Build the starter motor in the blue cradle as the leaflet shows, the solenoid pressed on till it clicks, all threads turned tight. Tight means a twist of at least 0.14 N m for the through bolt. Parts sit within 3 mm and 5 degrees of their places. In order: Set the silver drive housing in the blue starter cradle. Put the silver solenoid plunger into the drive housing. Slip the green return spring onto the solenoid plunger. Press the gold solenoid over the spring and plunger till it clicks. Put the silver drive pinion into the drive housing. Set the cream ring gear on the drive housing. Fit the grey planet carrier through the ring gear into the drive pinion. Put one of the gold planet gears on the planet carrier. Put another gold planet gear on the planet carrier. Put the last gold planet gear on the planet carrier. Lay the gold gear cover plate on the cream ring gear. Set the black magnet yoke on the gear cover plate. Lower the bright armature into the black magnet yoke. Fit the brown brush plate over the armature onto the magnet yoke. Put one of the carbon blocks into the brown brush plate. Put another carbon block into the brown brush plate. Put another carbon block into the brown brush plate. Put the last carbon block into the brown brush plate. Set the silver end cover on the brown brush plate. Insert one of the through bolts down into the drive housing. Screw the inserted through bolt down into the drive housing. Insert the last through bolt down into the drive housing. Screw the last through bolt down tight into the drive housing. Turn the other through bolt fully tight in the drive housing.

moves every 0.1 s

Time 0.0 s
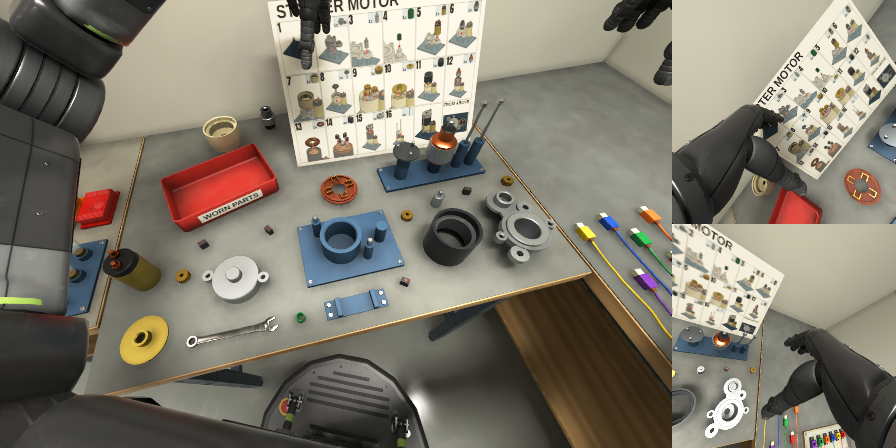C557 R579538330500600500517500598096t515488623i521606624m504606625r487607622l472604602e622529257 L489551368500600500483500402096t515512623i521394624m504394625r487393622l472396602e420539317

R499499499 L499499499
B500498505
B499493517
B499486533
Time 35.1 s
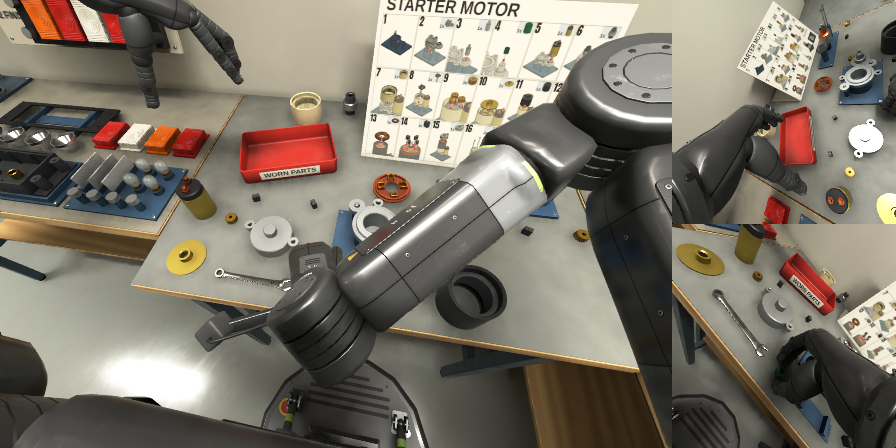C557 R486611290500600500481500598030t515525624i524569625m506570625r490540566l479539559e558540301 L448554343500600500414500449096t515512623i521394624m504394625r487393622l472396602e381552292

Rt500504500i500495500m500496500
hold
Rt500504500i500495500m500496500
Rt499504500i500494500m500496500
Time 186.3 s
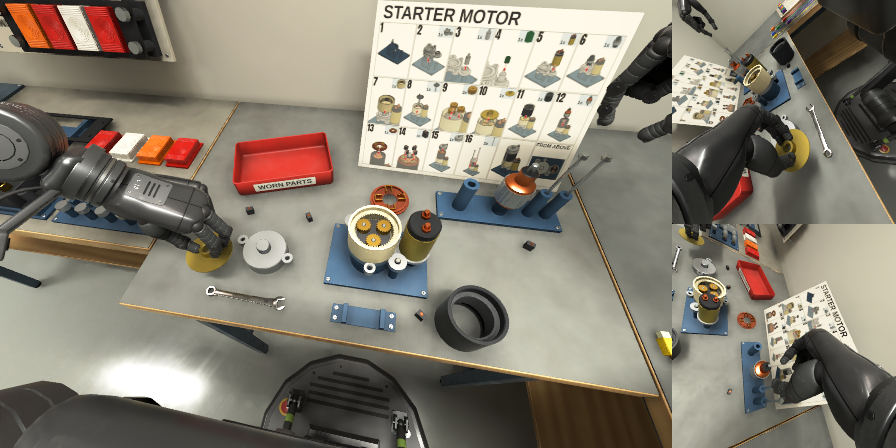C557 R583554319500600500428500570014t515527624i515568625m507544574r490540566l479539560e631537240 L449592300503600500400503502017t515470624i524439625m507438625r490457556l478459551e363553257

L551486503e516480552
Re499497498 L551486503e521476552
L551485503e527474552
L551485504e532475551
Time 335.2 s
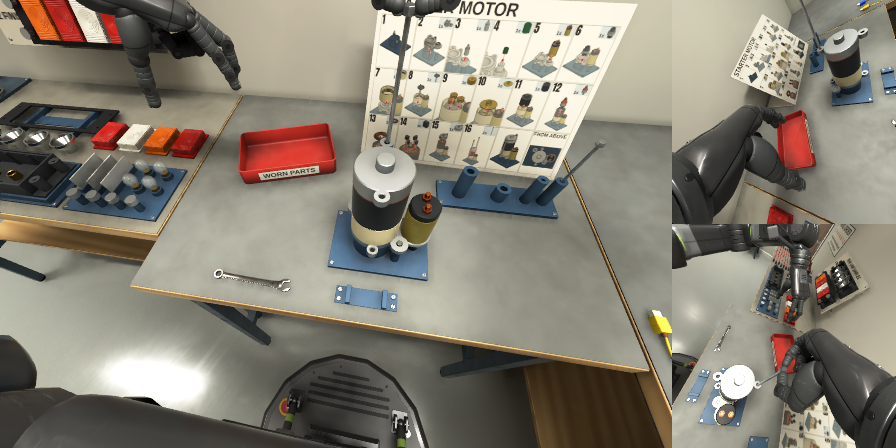C557 R514530325496599487408501538001t517534607i519556608m506544569r490541562l478540556e593522285 L448554342501600500409501458094t515508624i524399625m506398625r490459566l479461559e378546288

R501505498500499500500
R501512498
R501520498500499501500
R501525498e509513500
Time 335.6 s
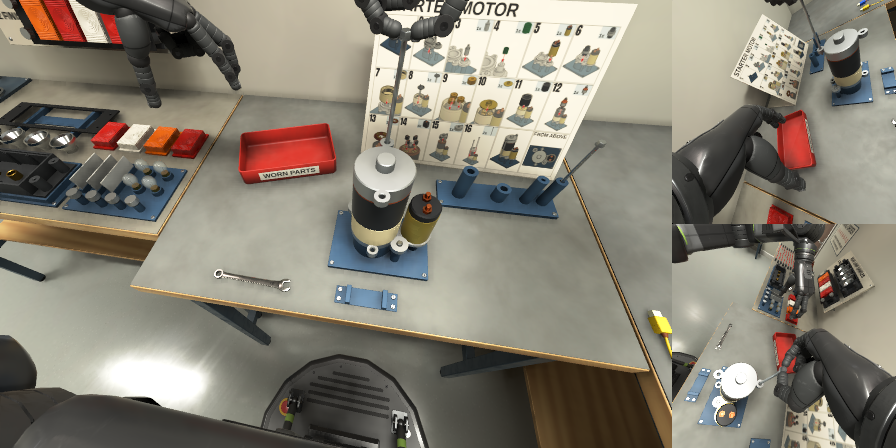C557 R514536325496599487407501537001t517534607i519556608m506544569r490541562l478540556e595525285 L448554342501600500409501458094t515508624i524399625m506398625r490459566l479461559e378546288

R501529499500500500500e509513499
R501530499
R500531499
R501530498
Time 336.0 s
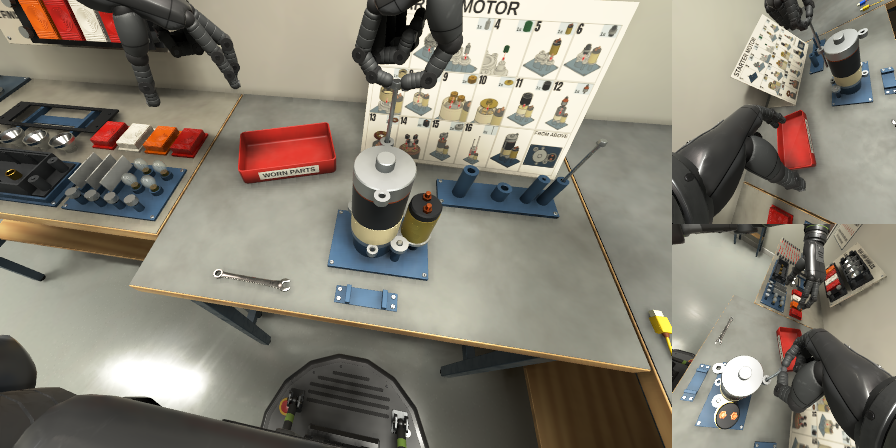C557 R514549325496599487407501537001t517534607i519556608m506544569r490541562l478540556e598531285 L448553341501600500409501458094t515508624i524399625m506398625r490459566l479461559e378546288

R501531498
R501529499
R501525499
R501519499
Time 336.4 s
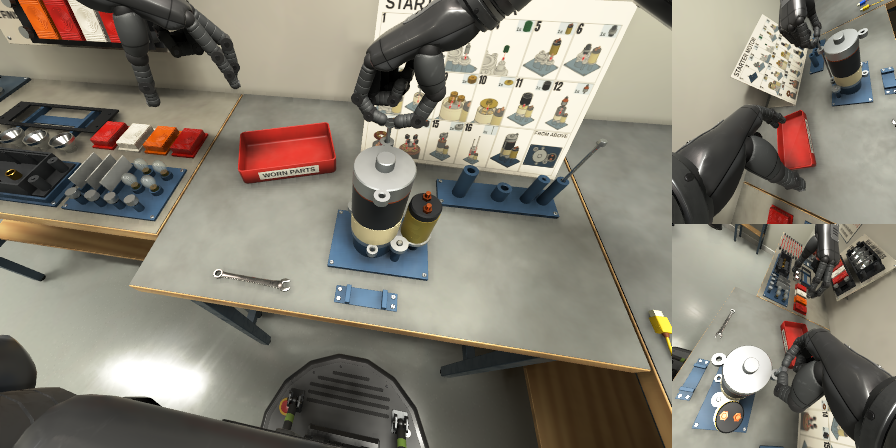C557 R514560325496599487407501537001t517534607i519556608m506544569r490541562l478540556e601538285 L448553341501600500409501458094t515508624i524399625m506398625r490459566l479461559e378546288

R501510498e502503499
Rt500504498i501495498
hold
hold
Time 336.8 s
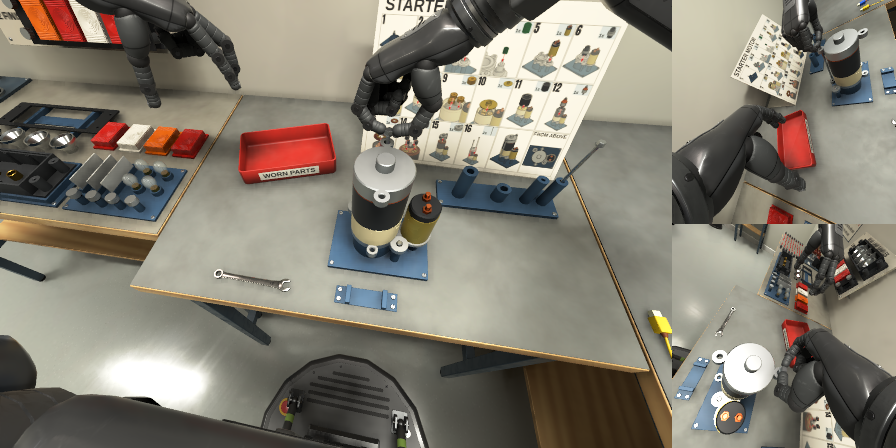C557 R514562325496599487407501537001t517534607i519556608m506544569r490541562l478540556e602539285 L448554342501600500409501458094t515508624i524399625m506398625r490459566l479461559e378546288

hold
R501500500500500499500
R501502500
hold
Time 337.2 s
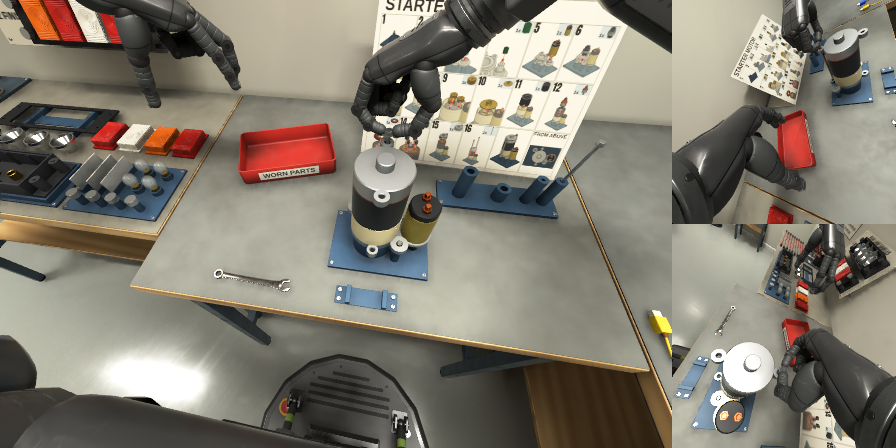C557 R514563325497599487407502537001t517534607i519556608m506544569r490541562l478540556e601539285 L448554342501600500409501458094t515508624i524399625m506398625r490459566l479461559e378546288

hold
hold
R501500498501501500500
R502502498
hold
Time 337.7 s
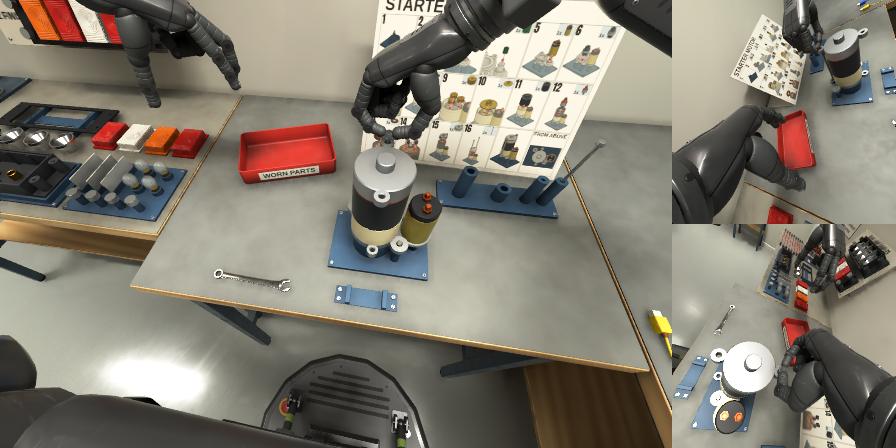C557 R515564325497599488407502538001t517534607i519556608m506544569r490541562l478540556e602539284 L448554342501600500409501458094t515508624i524399625m506398625r490459566l479461559e378546288

hold
hold
R500498499
R500495499
hold
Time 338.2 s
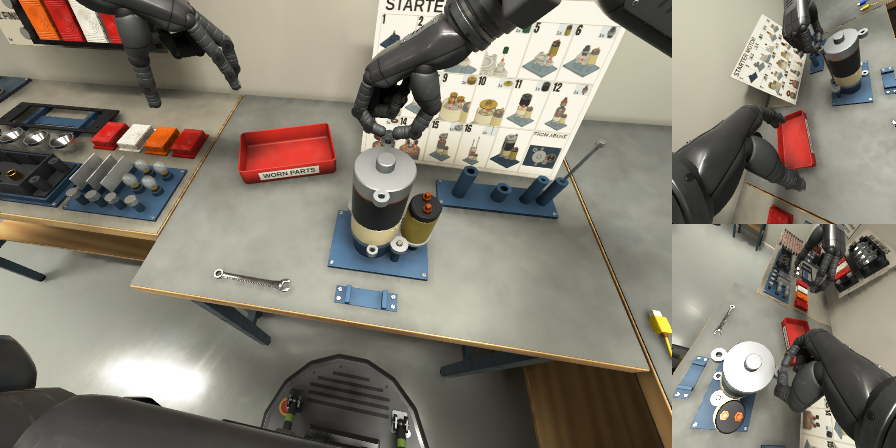C557 R514563325497599488407502538001t517534607i519556608m506544569r490541562l478540556e602539285 L448554342501600500409501458094t515508624i524399625m506398625r490459566l479461559e378546288

R501497498
hold
hold
hold
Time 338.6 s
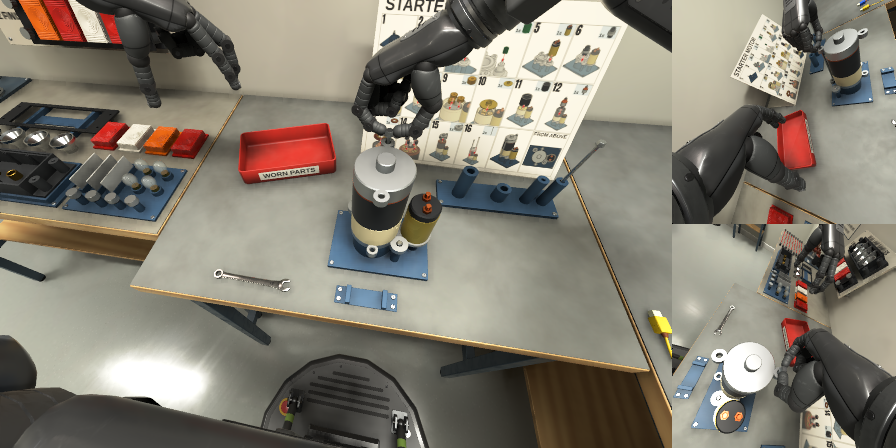C557 R515563325497599488407502538001t517534607i519556608m506544569r490541562l478540556e602539285 L448554342501600500409501458094t515508624i524399625m506398625r490459566l479461559e378546288

R501499499501500501500
R501499499502500501500
R501499498502500501500
R500498498502500501500
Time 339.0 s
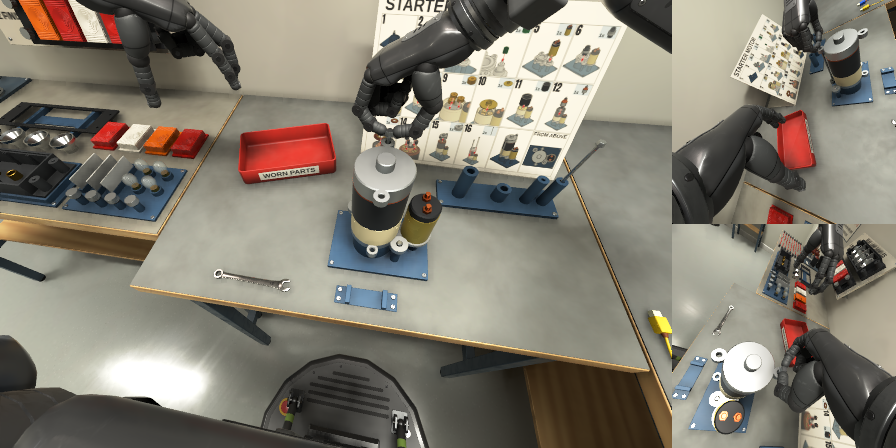C557 R515563325496599490407500538001t517534607i519556608m506544569r490541562l478540556e603539284 L448554342501600500409501458094t515508624i524399625m506398625r490459566l479461559e378546288

hold
R501499499
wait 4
R501500499500499500500
hold
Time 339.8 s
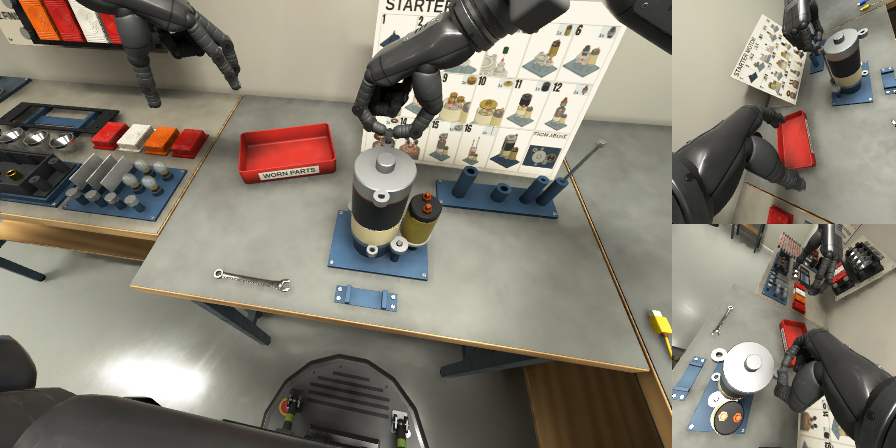C557 R515563325495599491407499538001t517534607i519556608m506544569r490541562l478540556e603539284 L448554342501600500409501458094t515508624i524399625m506398625r490459566l479461559e378546288

hold
hold
R501501499
R501502499
R502502499
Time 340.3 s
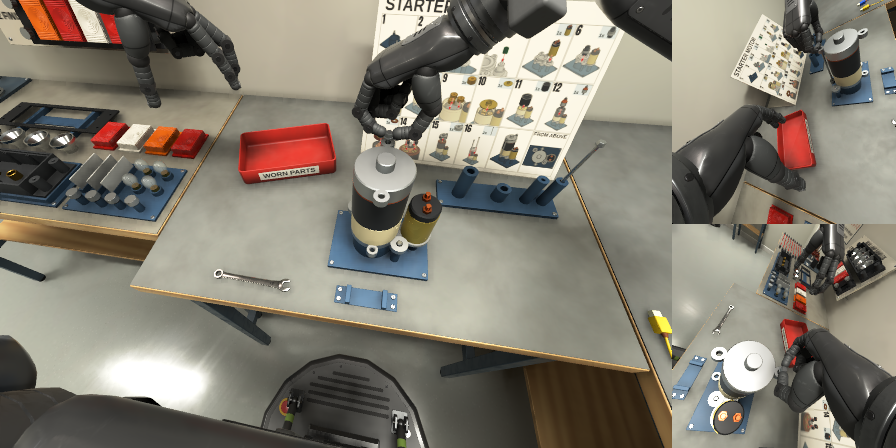C557 R515564325495599491407499537001t517534607i519556608m506544569r490541562l478540556e603540284 L448554342501600500409501458094t515508624i524399625m506398625r490459566l479461559e378546288

hold
hold
hold
R501498499
R501496499
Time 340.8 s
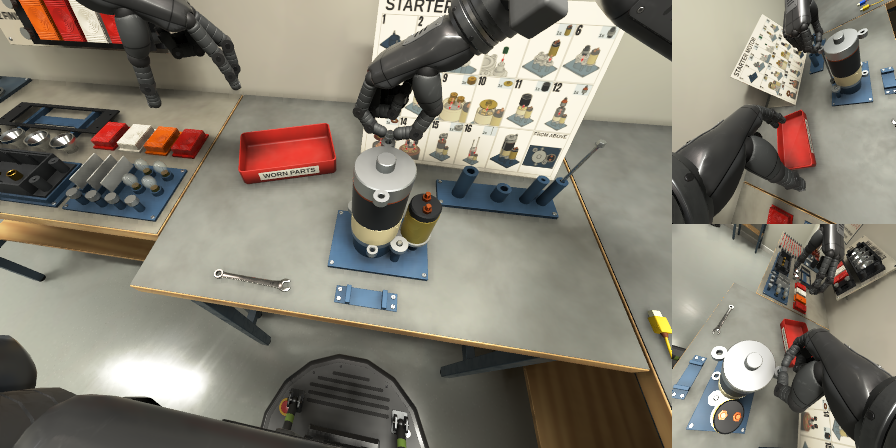C557 R515564325495599490407499537001t517534607i519556608m506544569r490541562l478540556e603540284 L448554342501600500409501458094t515508624i524399625m506398625r490459566l479461559e378546288

hold
hold
R501498498
hold
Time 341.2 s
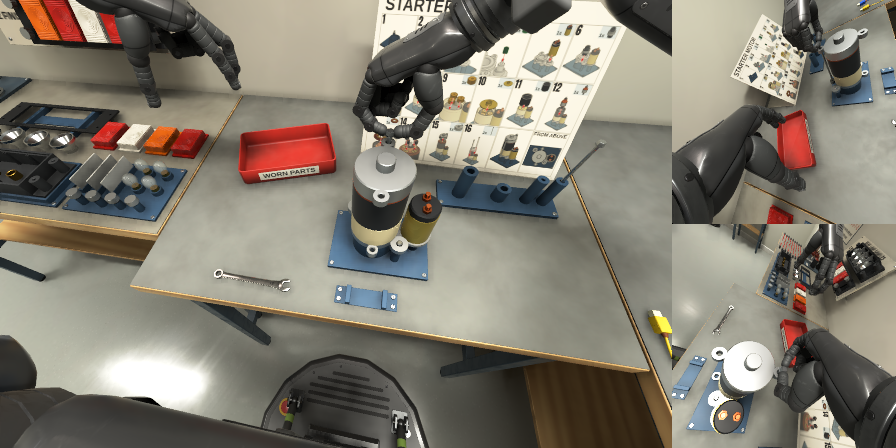C557 R515563325496599491407499537001t517534607i519556608m506544569r490541562l478540556e603540284 L448554342501600500409501458094t515508624i524399625m506398625r490459566l479461559e378546288

hold
hold
R500499499
hold
hold
R501499499
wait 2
R501500499500501500500
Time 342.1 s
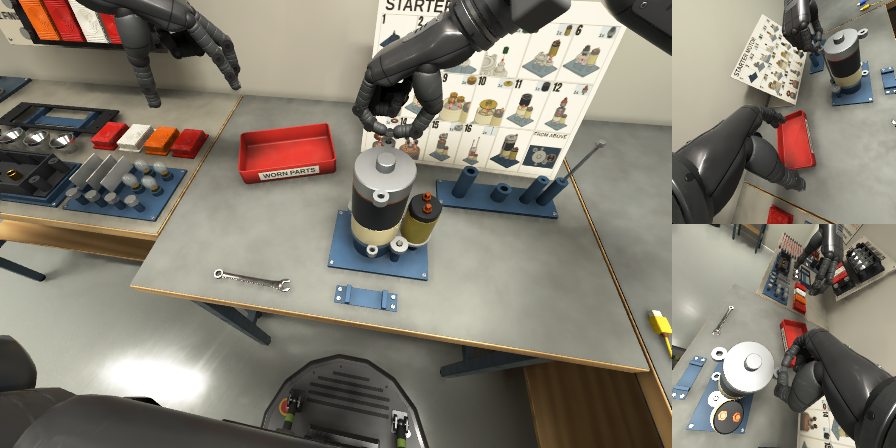C557 R515563325496599491407499537001t517534607i519556608m506544569r490541562l478540556e603540284 L448554342501600500409501458094t515508624i524399625m506398625r490459566l479461559e378546288

hold
hold
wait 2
R502499499501499499500
hold
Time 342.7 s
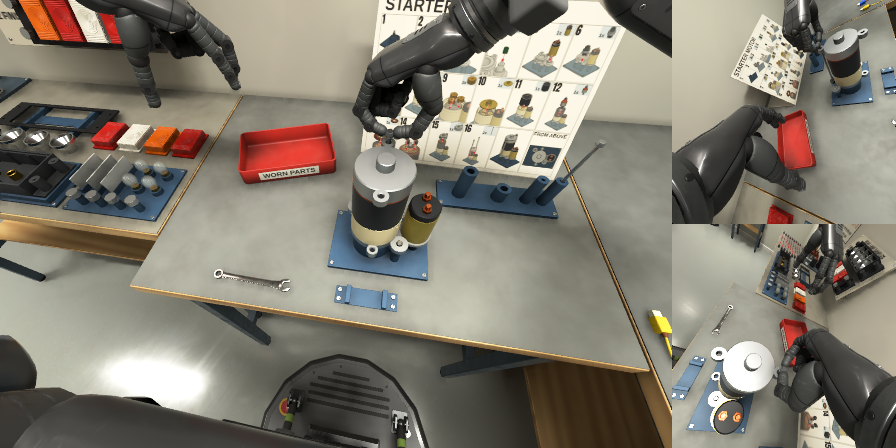C557 R515563325496599491407500538001t517534607i519556608m506544569r490541562l478540556e603540284 L448554342501600500409501458094t515508624i524399625m506398625r490459566l479461559e378546288

hold
hold
R500500499
R500502499499501501500
hold
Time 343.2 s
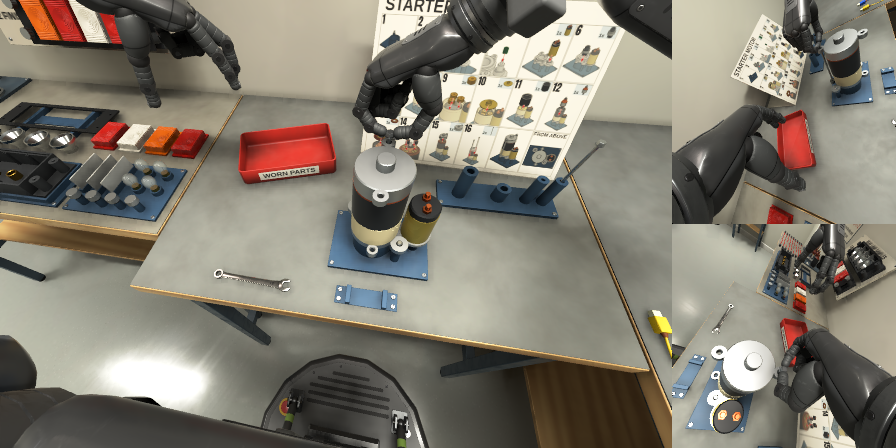C557 R515564325496599491407500538001t517534607i519556608m506544569r490541562l478540556e603540284 L448554342501600500409501458094t515508624i524399625m506398625r490459566l479461559e378546288

hold
R501498499
R501496499
R500495498
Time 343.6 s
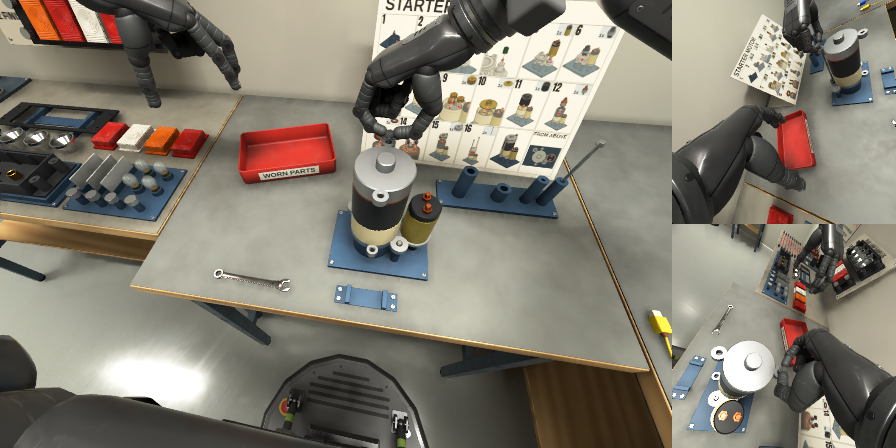C557 R515563325496599490407500538001t517534607i519556608m506544569r490541562l478540556e603540284 L448554342501600500409501458094t515508624i524399625m506398625r490459566l479461559e378546288

hold
hold
R501499499
hold
R501499499501500501500
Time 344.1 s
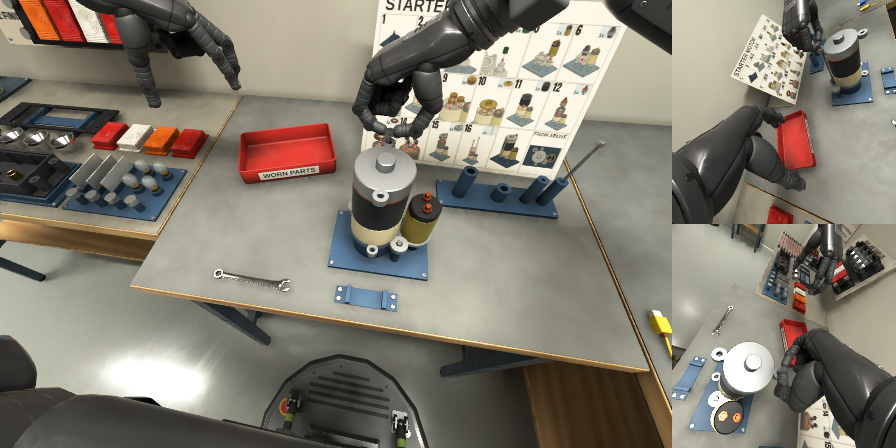C557 R515563325496599490407500538001t517534607i519556608m506544569r490541562l478540556e603540284 L448554342501600500409501458094t515508624i524399625m506398625r490459566l479461559e378546288

R502499499501499502500
R502499499501499502500
R502500499500500502500
R501500499500500502500
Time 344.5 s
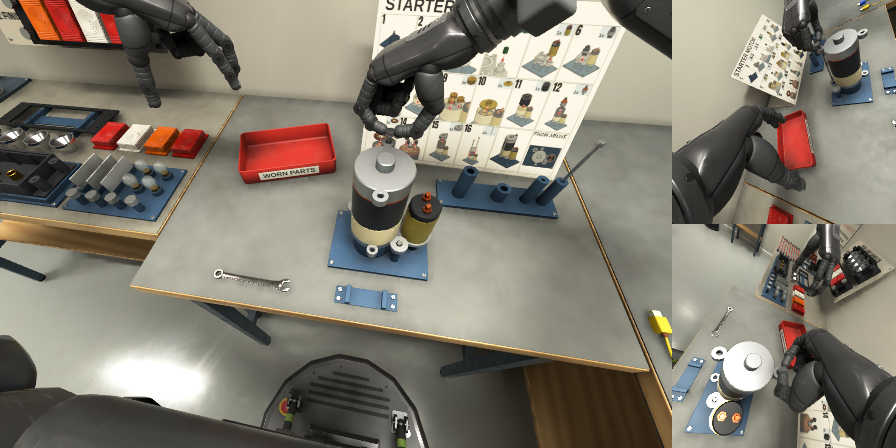C557 R515563325493599491407497537001t517534607i519556608m506544569r490541562l478540556e604541284 L448554342501600500409501458094t515508624i524399625m506398625r490459566l479461559e378546288

hold
hold
hold
R501501498
R501502498
